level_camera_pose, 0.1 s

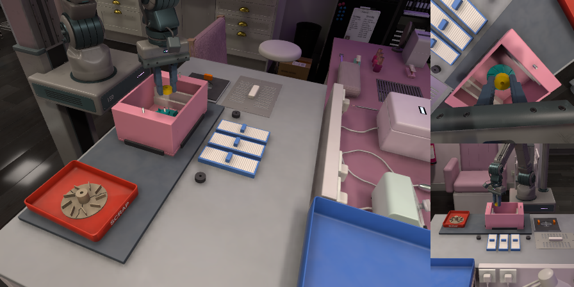R -106 367 632, 0 100 0, -88 0 -48, 25. Base. Camera 1399, 3 65 76, 100 -5 0
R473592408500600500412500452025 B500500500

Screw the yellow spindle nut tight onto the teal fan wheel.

R470593419500600501416500446000
